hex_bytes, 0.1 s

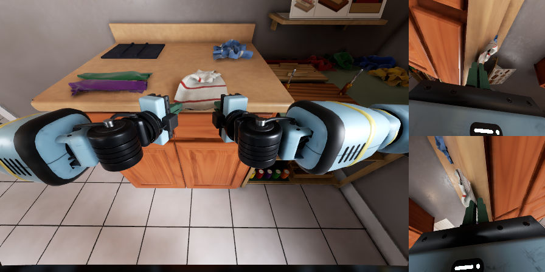R 43 254 345, -26 30 92, 1 95 -31, 5. L -79 248 332, 34 29 89, 3 -95 30, 2. Base. Head 0 49. Camera 1158, 0 75 66, 100 0 0

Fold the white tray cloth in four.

7FF7F07FB7F67FC811FD8800800800800800800FEC800800800800800
